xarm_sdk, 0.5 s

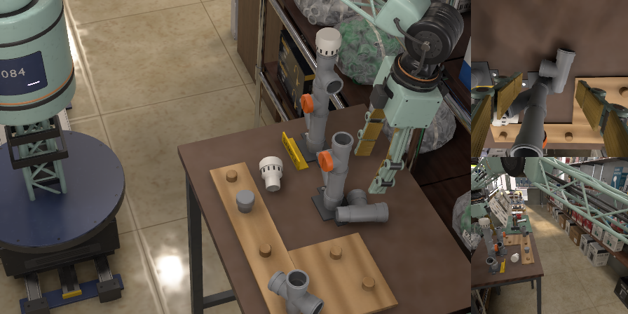R 806 642 140, -4 -18 -98, 99 -16 -1, 94. Camera 1746 9 1309, -65 23 -72, 32 95 2
arm.set_servo_cartesian([806.5, 642.1, 139.9, -179.3, 10.6, 80.8])
arm.set_gripper_position(454)

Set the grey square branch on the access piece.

arm.set_servo_cartesian([816.5, 646.6, 93.3, -182.1, 11.2, 76.6])
